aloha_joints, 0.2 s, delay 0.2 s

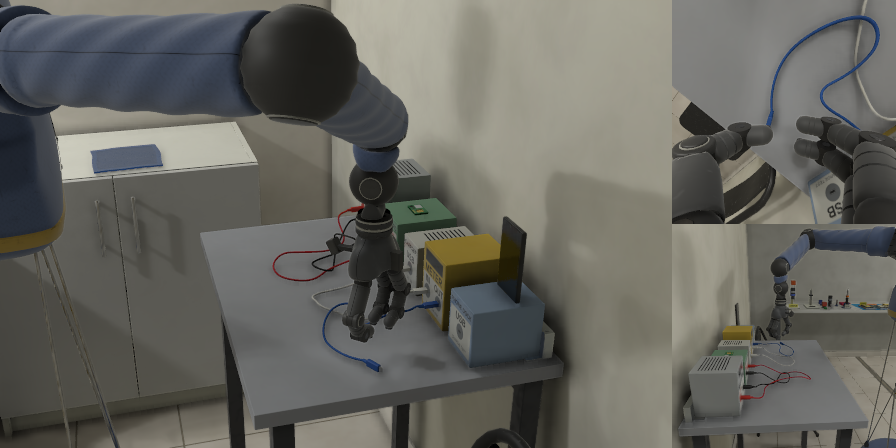R joints 104 55 -125 117 -68 -5 111, 637 -371 58, 1 -4 -100, 79 62 -2, 26, tips 0 -25 159, 15 23 160, -15 24 160. Torso joints 723. Camera 182 -1455 778, 31 86 -41, 94 -34 0
[1.823, 0.953, -2.176, 2.047, -1.187, -0.082, 1.945, 0.17, 0.000, -0.025, 0.159, 0.015, 0.023, 0.160, -0.015, 0.024, 0.160, 0.723]

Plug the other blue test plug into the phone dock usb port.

[1.777, 1.012, -2.171, 2.063, -1.147, -0.105, 2.063, 0.17, 0.000, -0.025, 0.159, 0.015, 0.023, 0.160, -0.015, 0.024, 0.161, 0.724]
